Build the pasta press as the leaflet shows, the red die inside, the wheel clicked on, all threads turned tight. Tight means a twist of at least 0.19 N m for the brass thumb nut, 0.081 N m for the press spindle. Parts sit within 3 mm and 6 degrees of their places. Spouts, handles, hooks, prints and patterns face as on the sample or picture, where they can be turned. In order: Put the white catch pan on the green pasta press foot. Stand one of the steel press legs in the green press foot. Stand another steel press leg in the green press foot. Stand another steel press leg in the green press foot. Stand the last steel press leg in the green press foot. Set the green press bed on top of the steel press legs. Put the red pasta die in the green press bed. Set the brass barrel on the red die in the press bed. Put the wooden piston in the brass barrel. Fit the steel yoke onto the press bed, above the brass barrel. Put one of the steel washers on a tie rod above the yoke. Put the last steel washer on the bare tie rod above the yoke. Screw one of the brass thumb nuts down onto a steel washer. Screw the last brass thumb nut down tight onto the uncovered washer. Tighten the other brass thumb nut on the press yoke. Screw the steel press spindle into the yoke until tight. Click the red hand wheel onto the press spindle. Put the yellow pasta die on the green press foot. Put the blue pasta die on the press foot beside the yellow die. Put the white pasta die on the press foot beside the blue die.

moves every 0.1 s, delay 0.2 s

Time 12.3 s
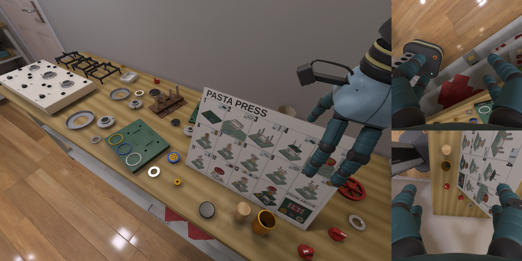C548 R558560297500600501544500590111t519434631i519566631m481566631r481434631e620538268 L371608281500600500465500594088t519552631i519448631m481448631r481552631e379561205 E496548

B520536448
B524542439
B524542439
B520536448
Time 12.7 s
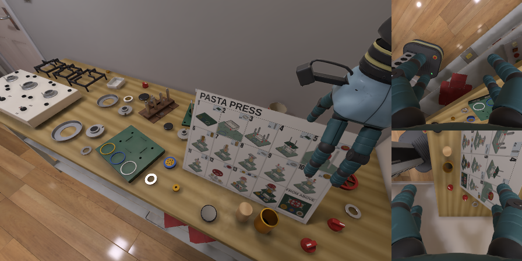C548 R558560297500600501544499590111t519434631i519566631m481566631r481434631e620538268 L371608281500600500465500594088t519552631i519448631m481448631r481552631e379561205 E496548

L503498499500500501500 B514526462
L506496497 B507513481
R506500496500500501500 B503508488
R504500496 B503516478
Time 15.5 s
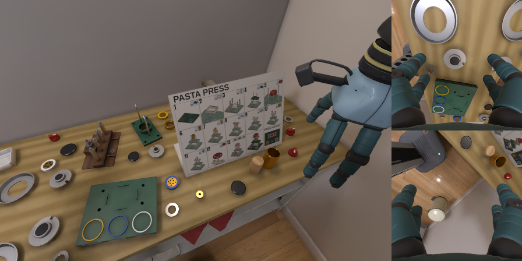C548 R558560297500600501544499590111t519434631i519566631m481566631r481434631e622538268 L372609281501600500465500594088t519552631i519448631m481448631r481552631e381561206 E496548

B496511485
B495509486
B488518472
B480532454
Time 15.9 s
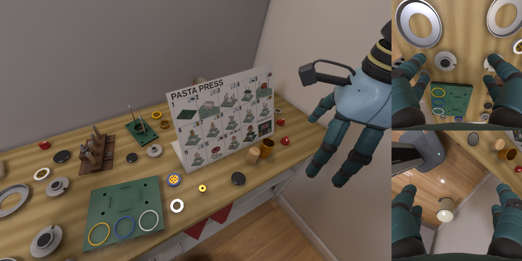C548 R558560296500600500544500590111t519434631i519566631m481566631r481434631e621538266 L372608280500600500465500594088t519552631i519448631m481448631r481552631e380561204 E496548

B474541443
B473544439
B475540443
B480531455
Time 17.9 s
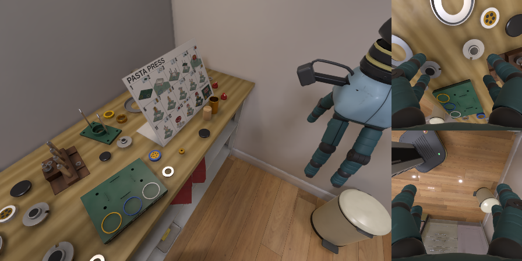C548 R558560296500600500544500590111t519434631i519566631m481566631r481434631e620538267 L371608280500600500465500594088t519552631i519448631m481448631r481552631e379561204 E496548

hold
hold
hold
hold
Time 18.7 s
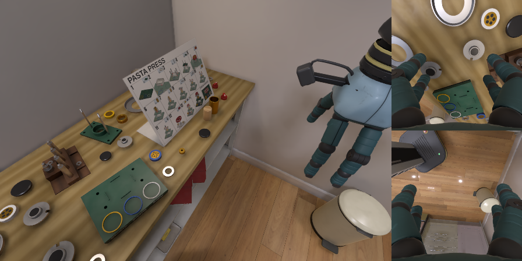C548 R558560296500600500544500590111t519434631i519566631m481566631r481434631e620538267 L370609280500600500466500594088t519552631i519448631m481448631r481552631e380561205 E496548

L442508492499517505500e497499507
L437508491499520506500e497500507
L435508490499521507500
L435508489499521507500
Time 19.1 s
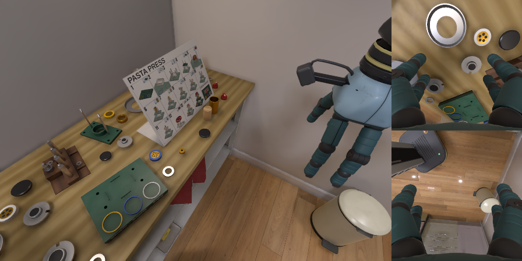C548 R558560296500600500544500590111t519434631i519566631m481566631r481434631e621538267 L352611278496600499483500599088t519552631i519448631m481448631r481552631e379560206 E496548

L434508489500521507500
L435508490501521507500e494498516
L435509490501521507500e494499519
L437513490501521507500e494498522
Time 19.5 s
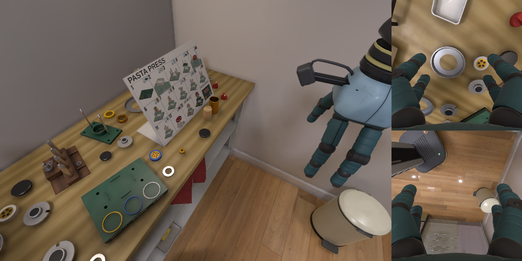C548 R558560296500600500544500590111t519434631i519566631m481566631r481434631e621538267 L329614276490599501508500600088t519552631i519448631m481448631r481552631e377558211 E496548

L441517491501520507500e494497526
L454523492501516506500
L468524494501512505500
L483518496501507504500
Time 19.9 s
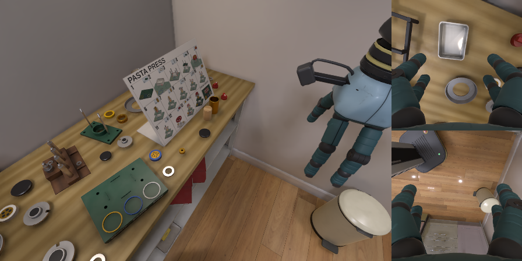C548 R558560296500600500544500590111t519434631i519566631m481566631r481434631e621538267 L309620273485599505531500595088t519552631i519448631m481448631r481552631e375557220 E496548

hold
hold
hold
hold
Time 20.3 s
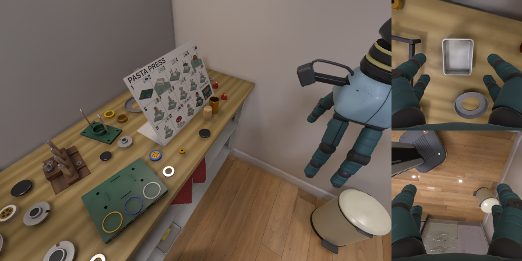C548 R558560296500600500544500590111t519434631i519566631m481566631r481434631e621538267 L304625272482598507537500593088t519552631i519448631m481448631r481552631e374557223 E496548

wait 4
L502499499
hold
hold
hold
L501513499
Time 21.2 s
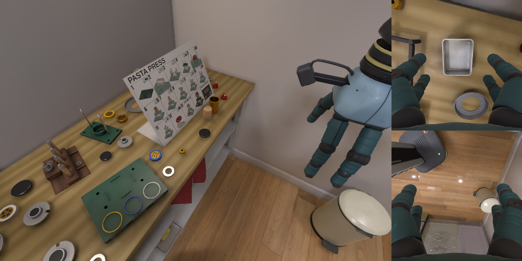C548 R558560296500600500544500590111t519434631i519566631m481566631r481434631e621538267 L304625272482598507537500593088t519552631i519448631m481448631r481552631e374557223 E496548

L501527500
L501536500
L500534499
L500522499
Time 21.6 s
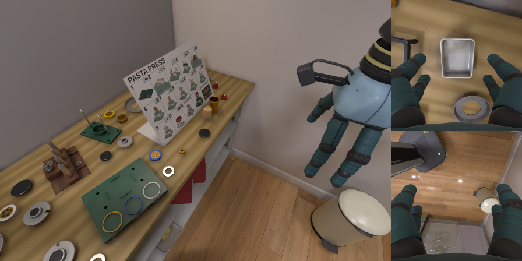C548 R558560296500600500544500590111t519434631i519566631m481566631r481434631e621538267 L304633273482598507537500593088t519552631i519448631m481448631r481552631e374557226 E496548

L501510498
hold
hold
hold
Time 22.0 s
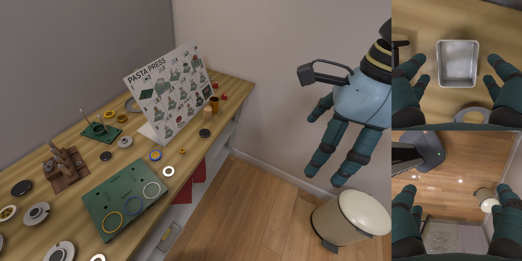C548 R558560296500600500544500590111t519434631i519566631m481566631r481434631e621538267 L304639273482598507536500593088t519552631i519448631m481448631r481552631e374558228 E496548

L501506500
L502514501
L502518501
L502517500
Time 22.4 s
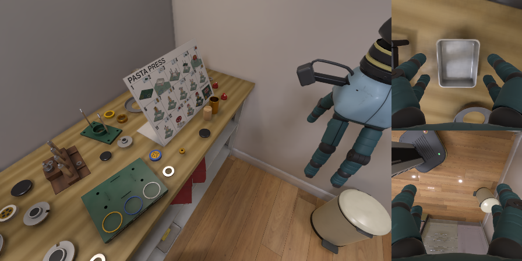C548 R558560296500600500544500590111t519434631i519566631m481566631r481434631e621538267 L304641273482598507537500593088t519552631i519448631m481448631r481552631e374558230 E496548

L501513499
L501509499
L501504499501500501500
L501501499
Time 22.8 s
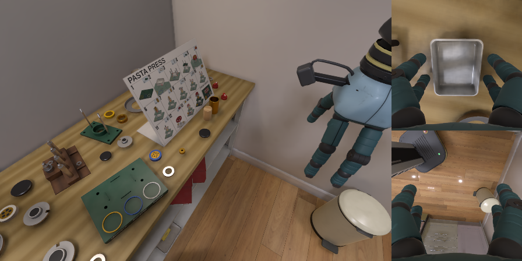C548 R558560296500600500544500590111t519434631i519566631m481566631r481434631e621538267 L305646273482598507536500593088t519552631i519448631m481448631r481552631e374558234 E496548

hold
L501499499t500495500i500506500m500506500r500495500
Lt500497500i500505500m500505500
Lt500486500i500523500m500523500r500477500
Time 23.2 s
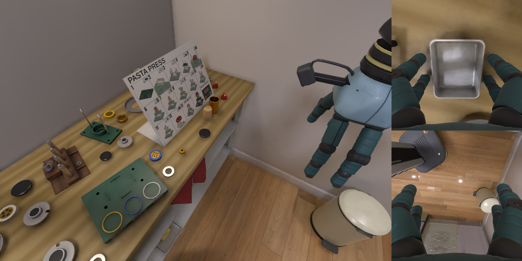C548 R558560296500600500544500590111t519434631i519566631m481566631r481434631e621538267 L305647273481598508537500593086t519551631i519449631m481449631r481551631e374558234 E496548

Lt500496500i500505500m500505500r500495500
Lt500496500i500499500m500499500r500502500
Lt500490499i500516498m500516498r500483498
Lt500478497i500535493m500535493r500464493
Lt500470494i500548485m500548485r500453486
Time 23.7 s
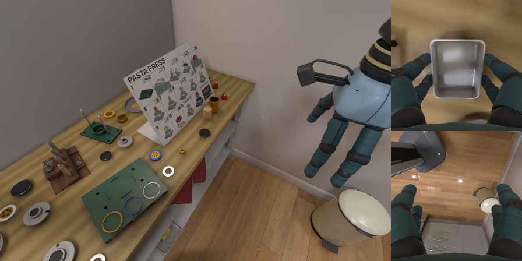C548 R558560296500600500544500590111t519434631i519566631m481566631r481434631e621538267 L305647273481598508537500593072t519544631i519456631m481456631r481545631e374558234 E496548

Lt500477497i500539491m500539491r500462491
Lt500484499i500528496m500528496r500473496
Lt500490500i500520498m500520498r500481498
Lt500494500i500514499m500514499r500487499
Lt500496500i500510500m500510500r500490500
Lt500496500i500509500m500509500r500491500
L501498499i500510500m500510500r500490500
R501495499e500495500 L501493499t500493500i500514499m500514499r500486499e500495501
R501486499e500486500 L501485499t500491500i500516499m500516499r500484499e500487502
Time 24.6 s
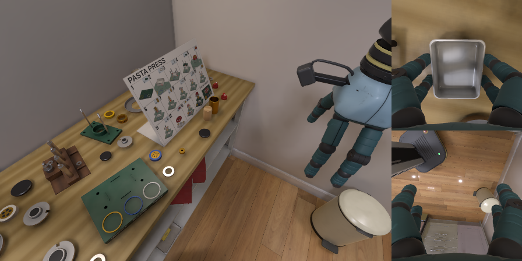C548 R558560296500600500544500590111t519434631i519566631m481566631r481434631e621538267 L305647273481598508537500593070t519544631i519457631m481457631r481544631e374558234 E496548

R501477499e499478501 L501476499r500483499e500478500
R502471499e499473501 L502470499r500484499e500474498
R502470498e499472501 L502468499t500492500i500514499m500515499r500485499e500472498
R502473498e500473500 L502472499e500473501
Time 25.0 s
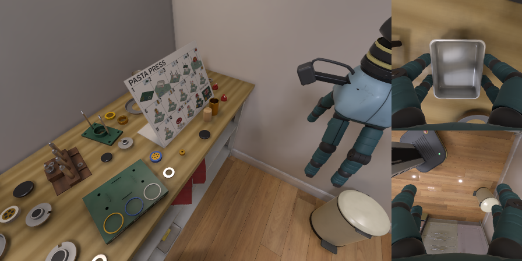C548 R558559296500600500544500590111t519434631i519566631m481566631r481434631e621537267 L304647273481598508537500593070t519544631i519458631m481458631r481543631e374557233 E496548

R501482499e501479500 L501480499m500514499r500486499e500478504
hold
Lt500493500i500513499m500513499
hold
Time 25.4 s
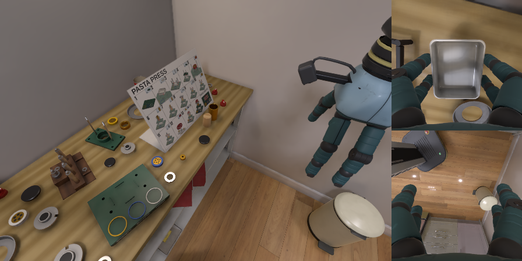C548 R558560296500600500544500590111t519434631i519566631m481566631r481434631e621538267 L305647273481598508537500593070t519544631i519458631m481458631r481543631e374558234 E496548

hold
R502499498
hold
L509499501500499500500
L522498506500497500500
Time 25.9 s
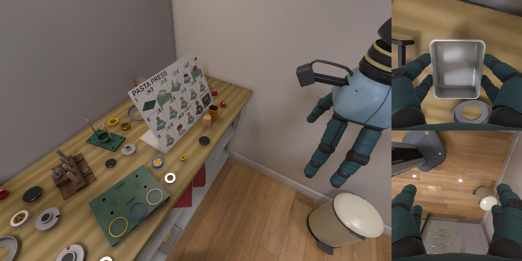C548 R558560296500600500544500590111t519434631i519566631m481566631r481434631e621538267 L305647273481598508537500593070t519544631i519458631m481458631r481543631e374558234 E496548

Re500500500 L538497512500493500500e501494472
L551495517500489500500
L559493520500486500500
L563493522500485500500
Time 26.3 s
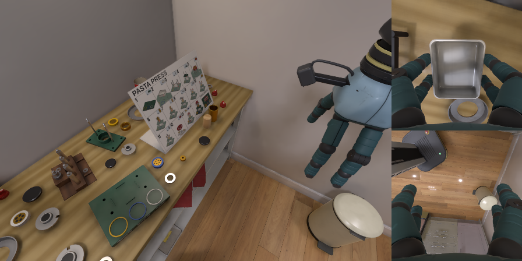C548 R558560296500600500544500590111t519434631i519566631m481566631r481434631e621538267 L313647275481598506532500595070t519544631i519458631m481458631r481543631e374557225 E496548

L564495522500484500500
L564496522500484500500
L564496522501484499500
L564496522501484499500
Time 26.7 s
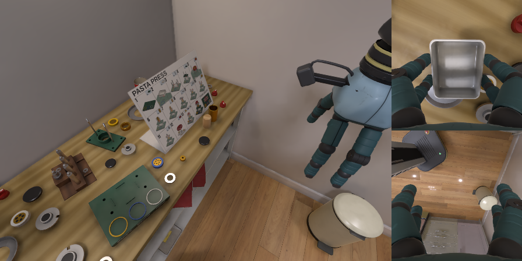C548 R558560296500600500544500590111t519434631i519566631m481566631r481434631e621538267 L333645283479598503514500599070t519544631i519458631m481458631r481543631e374555221 E496548

L565497521500484499500
L565497522500484499500
L565497522500484499500
L565497522500484499500
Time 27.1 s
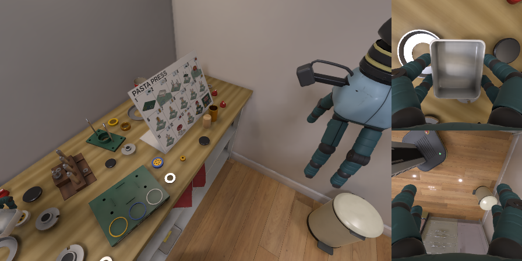C548 R558560296500600500544500590111t519434631i519566631m481566631r481434631e621538267 L355644291479598499495500600070t519544631i519458631m481458631r481543631e374555224 E496548

L564497521499484499500
L564496521499484499500
L564496521500483499500
L564496521500483499500e505505545
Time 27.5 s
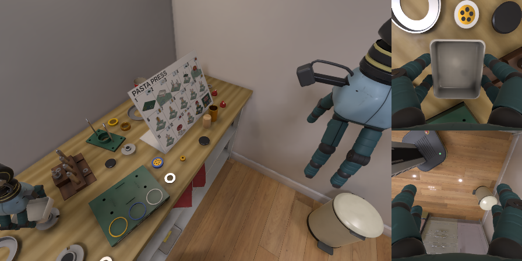C548 R558560296500600500544500590111t519434631i519566631m481566631r481434631e621538267 L377643298479598495476500597070t519544631i519458631m481458631r481543631e374557235 E496548

L563496521500484499500e509505548
L563496522500484500500e512504550
L563496521500484500500e516504551
L563496522500484500500
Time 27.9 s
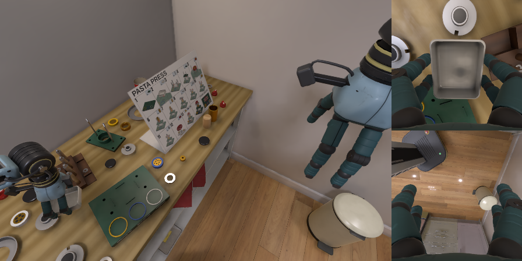C548 R558560296500600500544500590111t519434631i519566631m481566631r481434631e621538267 L399642305481598491458500591070t519544631i519458631m481458631r481543631e376558251 E496548

L562499521501484499500
L560503521501484499500
L554509518501486499500
L541517513500489499500
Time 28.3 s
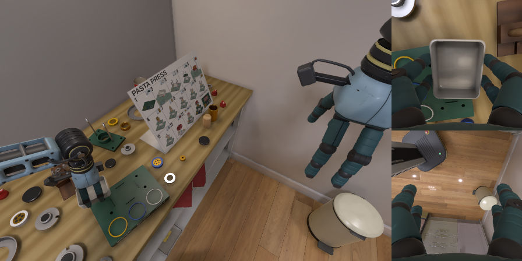C548 R558560296500600500544500590111t519434631i519566631m481566631r481434631e620538267 L421641313483598488441500581070t519544631i519458631m481458631r481543631e384560268 E496548

L526519508500493499500
L512514503
L504506500
L501500499501500500500
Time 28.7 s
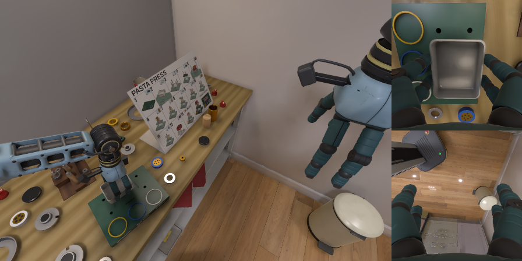C548 R558560296500600500544500590111t519434631i519566631m481566631r481434631e620538267 L434647317485598485431501573070t519544631i519458631m481458631r481543631e391564276 E496548

L500499499
hold
hold
hold
